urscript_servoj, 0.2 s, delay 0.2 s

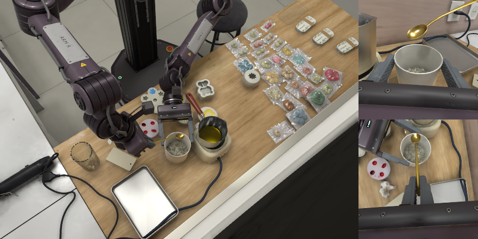R joints 115 54 -116 61 -76 37 -165, 601 -394 188, 20 40 -90, 98 -11 17, 6. L joints 50 -15 -88 53 27 -31 -128, 612 -299 80, 84 -51 -18, -51 -86 0, 84. Torso joints 610. Camera 854 -518 937, -32 29 -90, 60 80 4
servoj([2.0040, 0.9396, -2.0262, 1.0643, -1.3247, 0.6458, -2.8798]) # right
rq_move(241) # right
servoj([0.8797, -0.2679, -1.5329, 0.9251, 0.4788, -0.5367, -2.2378]) # left
rq_move(61) # left
set_torso([0.610])

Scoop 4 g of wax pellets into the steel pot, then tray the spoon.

servoj([2.0802, 0.8316, -2.2175, 1.1187, -1.2427, 0.5738, -2.7994]) # right
rq_move(254) # right
servoj([0.8787, -0.2673, -1.5342, 0.9248, 0.4810, -0.5350, -2.2377]) # left
rq_move(68) # left
